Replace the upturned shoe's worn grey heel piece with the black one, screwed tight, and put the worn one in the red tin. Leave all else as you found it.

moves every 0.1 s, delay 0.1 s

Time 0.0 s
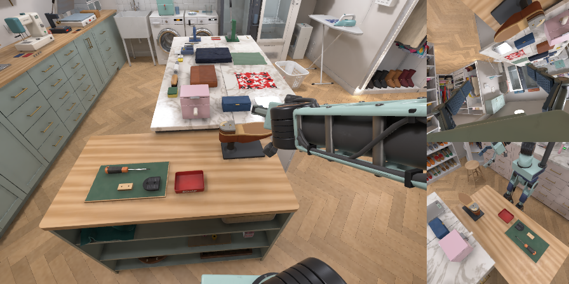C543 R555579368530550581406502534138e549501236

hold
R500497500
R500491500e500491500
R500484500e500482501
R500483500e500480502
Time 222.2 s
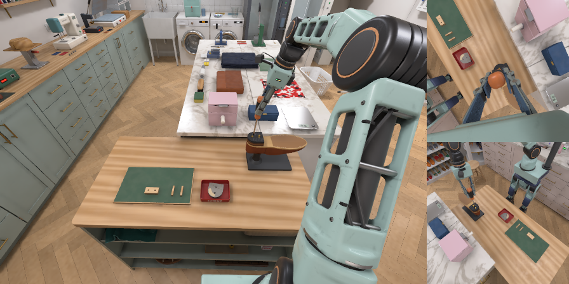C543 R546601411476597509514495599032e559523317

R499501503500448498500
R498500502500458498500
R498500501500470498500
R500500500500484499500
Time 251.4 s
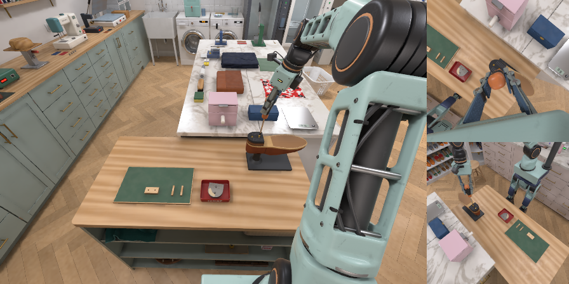C543 R554601410481596519553494584032e554516311

R500501503500444497500
R500501503500445498500
R499501503499448498500
R499501502500458498500
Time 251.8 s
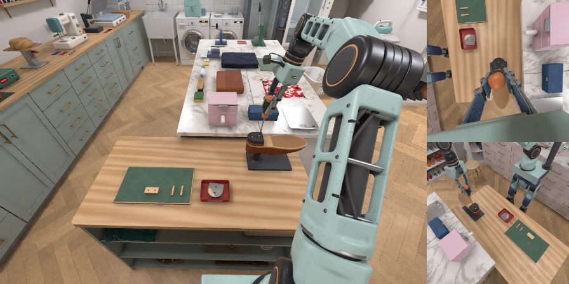C543 R554601411476597500472493596032e561530324

R498500501500470498500
R499499500500484499500
hold
hold
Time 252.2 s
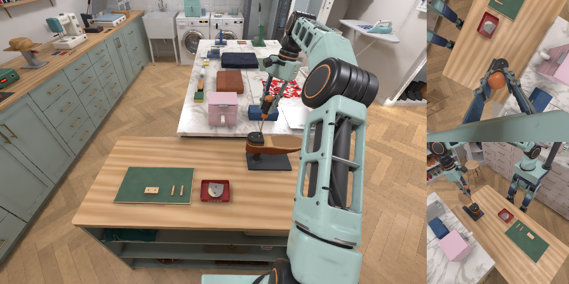C543 R554601412481598489431495572032e559540332

hold
R500505500
R500509500
R500507500
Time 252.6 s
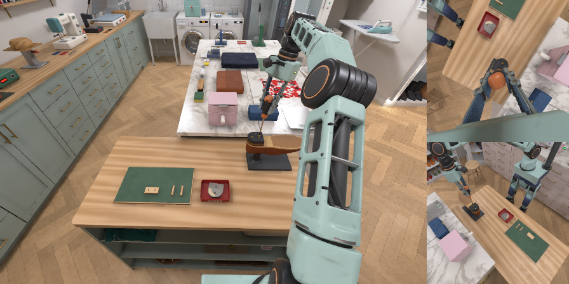C543 R554602412481598489431495572032e559540332

R500504500500502500500
R501504500500510500500
R501504500500521501500
R501504499500537502500
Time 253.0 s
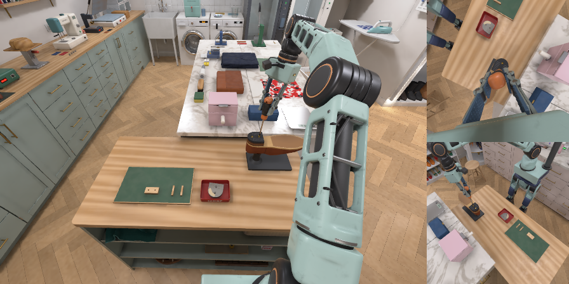C543 R554603412480598490436495577032e559538331

R500504499500551502500
R499504499500557502500e491463469
R499504499500559502500
R498504499500559502500
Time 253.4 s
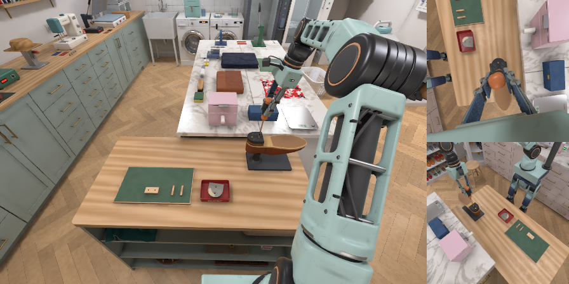C543 R554603411476597507499493600032e559525320

R498504500499559503500
R498505500499560503500
R498505500499560503500
R498505500500558503500
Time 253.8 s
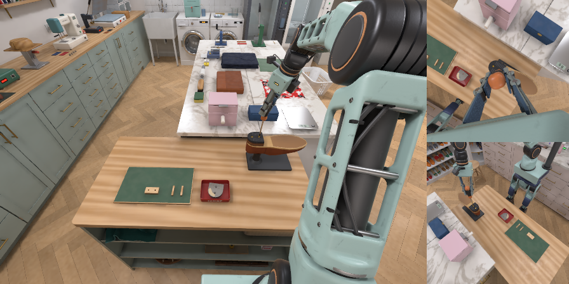C543 R553603410487596525577494564032e550514309

R498505500499555503500
R498505501499555504500
R498505501500556504500
R498505501500557504500
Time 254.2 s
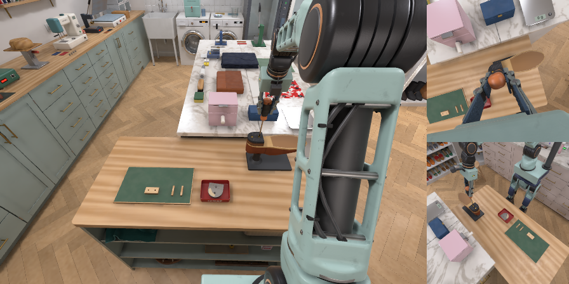C543 R552603410507596528599497485032e537511307

R498505502500558503500
R499505502500558503500
R500504502501560503500
R501504502501560503500
